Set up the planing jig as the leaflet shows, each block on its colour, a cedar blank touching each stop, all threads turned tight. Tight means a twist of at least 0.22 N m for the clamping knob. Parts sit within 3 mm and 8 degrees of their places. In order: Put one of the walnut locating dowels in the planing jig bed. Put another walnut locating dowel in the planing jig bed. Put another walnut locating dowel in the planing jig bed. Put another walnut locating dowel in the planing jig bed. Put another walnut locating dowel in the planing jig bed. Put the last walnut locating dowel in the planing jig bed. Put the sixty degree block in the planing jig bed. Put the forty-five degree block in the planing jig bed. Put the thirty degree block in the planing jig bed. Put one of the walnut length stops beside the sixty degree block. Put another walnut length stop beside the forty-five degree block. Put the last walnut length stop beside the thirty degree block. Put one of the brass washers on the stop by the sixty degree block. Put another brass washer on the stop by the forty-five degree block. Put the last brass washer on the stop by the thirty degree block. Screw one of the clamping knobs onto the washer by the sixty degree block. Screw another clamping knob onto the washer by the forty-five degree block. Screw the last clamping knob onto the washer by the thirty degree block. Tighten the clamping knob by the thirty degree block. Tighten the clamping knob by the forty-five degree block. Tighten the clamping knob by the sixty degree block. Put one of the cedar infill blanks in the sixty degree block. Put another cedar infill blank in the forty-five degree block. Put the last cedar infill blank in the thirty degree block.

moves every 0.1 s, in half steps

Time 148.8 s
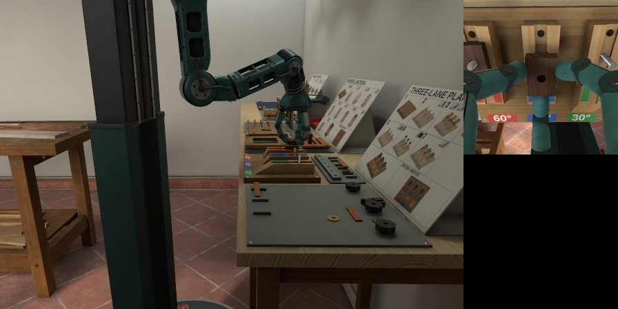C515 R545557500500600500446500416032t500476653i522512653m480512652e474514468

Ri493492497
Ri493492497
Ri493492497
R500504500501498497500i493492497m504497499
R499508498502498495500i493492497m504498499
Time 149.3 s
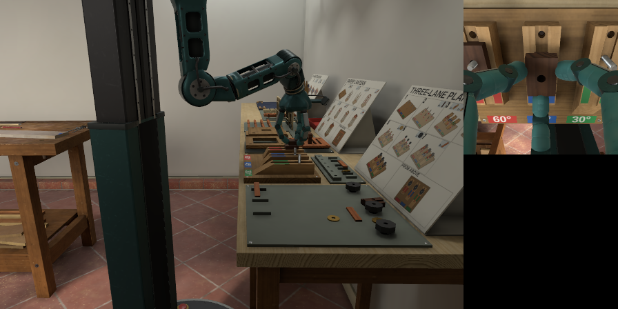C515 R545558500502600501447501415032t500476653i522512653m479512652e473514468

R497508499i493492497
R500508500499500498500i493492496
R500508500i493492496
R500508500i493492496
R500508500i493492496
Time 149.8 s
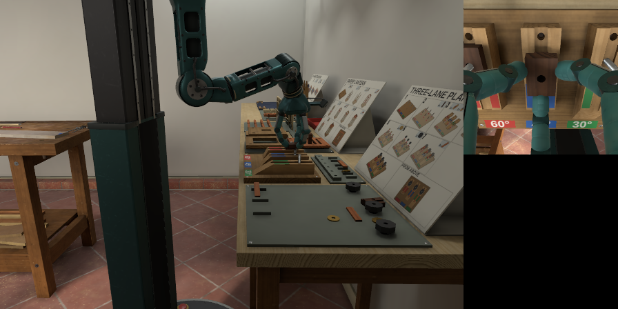C515 R545560500503600500447502415032t500476653i521512653m479512652e471514467

R500506500i493492497
R500504500i493492497
Ri493492497
Ri493492496m503498498
Ri493492496
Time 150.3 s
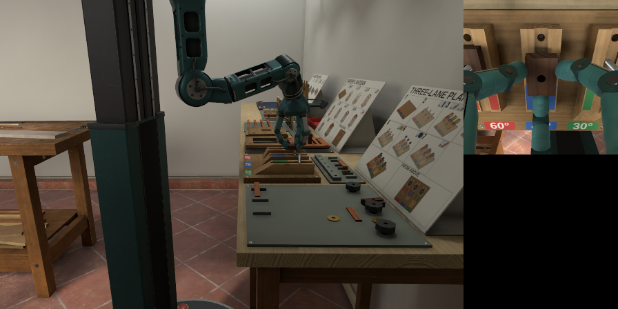C515 R545561500503600500447502415032t500476653i521512653m479512652e471514467

Ri493492496
R500506500i493492497
R500514500i493492497
R500516500i493492496m503498499
R500514500i493492496m503498499
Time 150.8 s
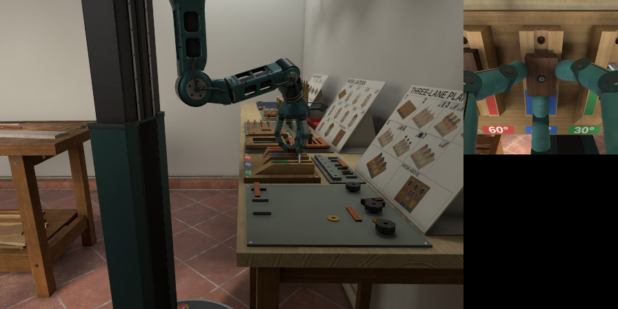C515 R545563500503600500447502415032t500476653i521512653m479512652e471514467

R500512500i493492496
R500510500i493492496
R500508500i493492497
R500506500i493492497
R500504500i493492497
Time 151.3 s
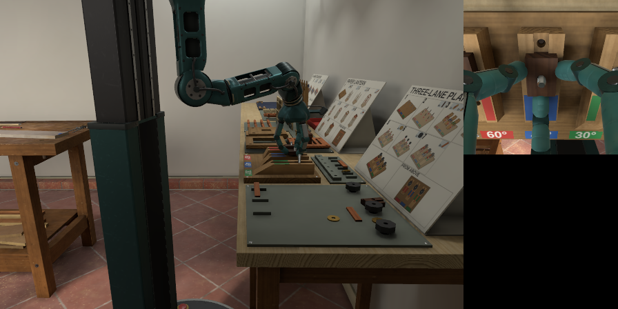C515 R545566500503600500447502415032t500476653i521512653m479512652e471514467

R500504500i493492496
Ri493492496
Ri493492496
Ri493492497
Ri493492497
Rt500506498i495494498m502498500
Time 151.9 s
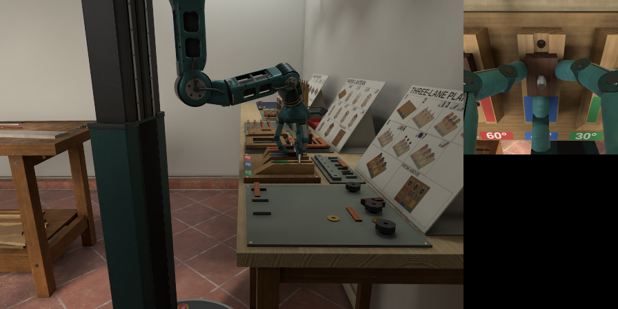C515 R545566500503600500447502415032t500476653i521512653m479512652e471514467

Rt500502499i498498499m501500500
Rt500499500i501500500m499500500
Rt500498500i501501500m499501500
Rt500498500i502501500m498501500
Rt500498500i502501500m497502500
Rt500493500i505503500m494503500
Rt500492499i506504499m493504500
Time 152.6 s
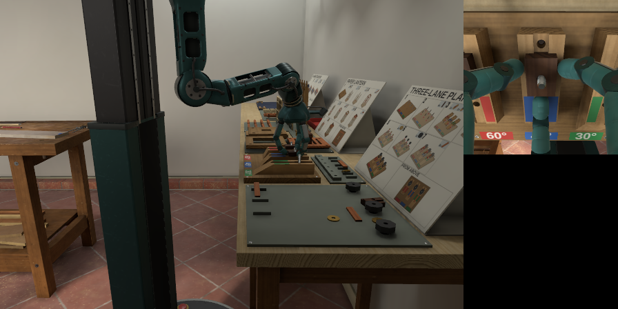C515 R545566500503600500447502415043t500470653i526515653m475515652e471514467

Rm495503500
Rt500498500
hold
hold
R500496500
R501478497
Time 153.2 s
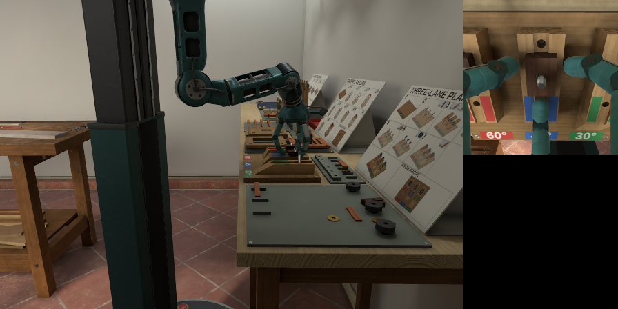C515 R545566500503600500447502415052t500466653i530517652m471517652e471514467

R505462487500498500500
R517460458500496500500
R530466431501494502500
R538478415501494502500
R539494407499494503500
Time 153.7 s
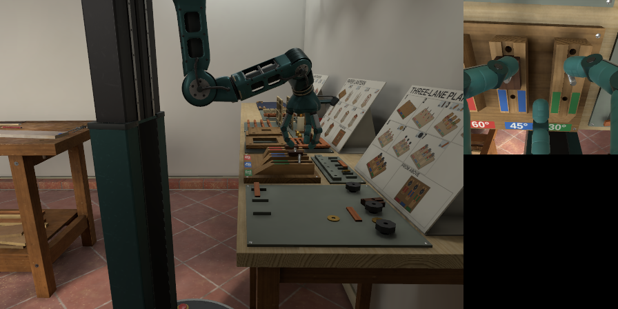C515 R551557487503600502450503413052t500466653i530517652m471517652e476514468

R540504405498494501500
R540508405498494501500
R539512407496494502500
R539514407496494502500
R539516407498494501500
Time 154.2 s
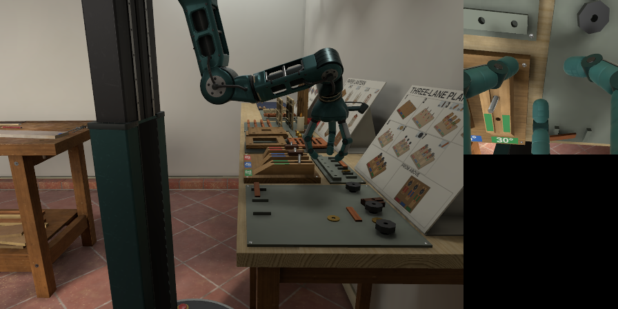C515 R562559461502600501455501410052t500466653i530517652m471517652e491512462

R539516407498494501500
R539518407498494501500
R537520408498496501500
R535520414498496501500
R533518423498494501500
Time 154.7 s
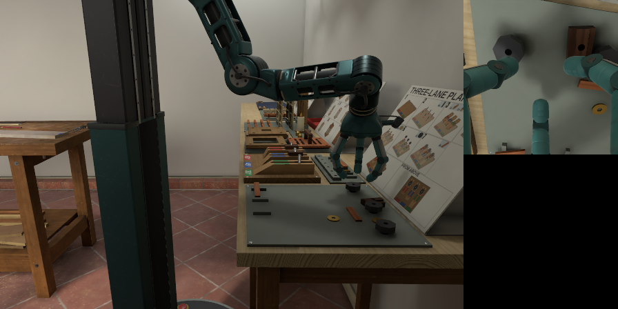C515 R573565436500600500460501408052t500466653i530517652m471517652e507505450

R525514442
R516508461500498500500
R507504482
hold
hold
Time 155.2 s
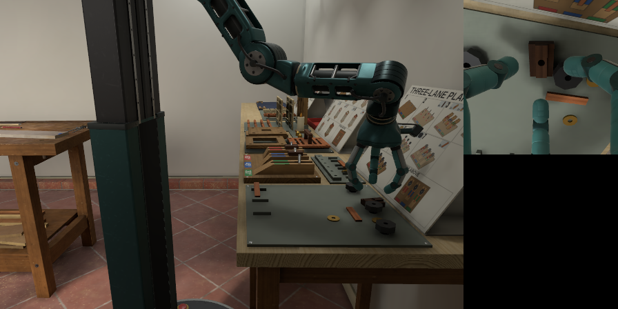C515 R577567426500600500462501407052t500466653i530517652m471517652e514499443

hold
hold
R500502500
R501516497
R501530497
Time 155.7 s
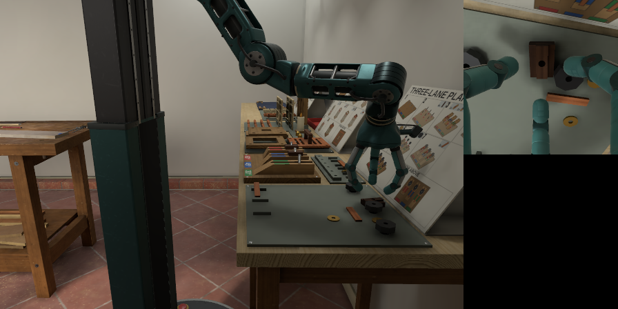C515 R577569426500600500462500407052t500466653i530517652m471517652e514499443

R502536499
R502536499
R502528499
R500520500
hold
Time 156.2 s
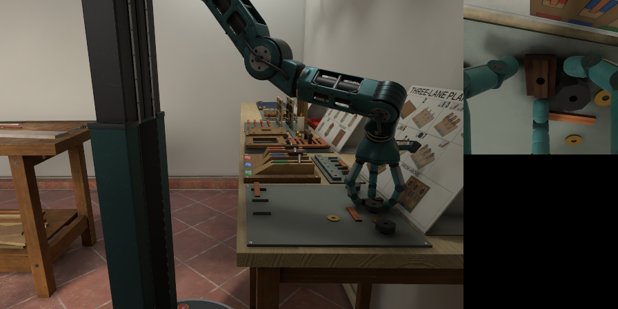C515 R577577426500600500462500407052t500466653i530517652m471517652e517497441

R500502500
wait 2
Rt500504499i498499500m502499500
Rt500506499i497498500m504498500
Rt500506500
Rt500504500i497498500m504498500
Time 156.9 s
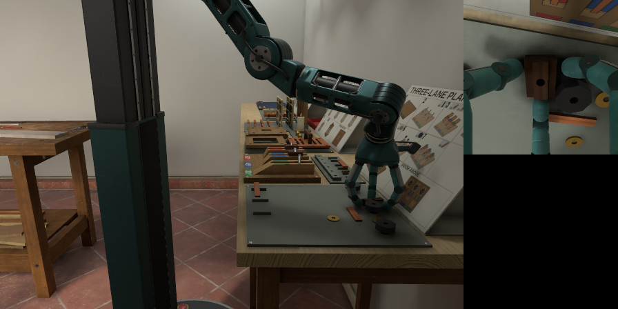C515 R577577426500600500462500407044t500472652i527516652m473515652e517497441

Rt500504500i497498500m504498500
Rt500505500i497498500
Ri497498500m504498500
Rt500504500i497498500m504498500
Rt500499500i501500500
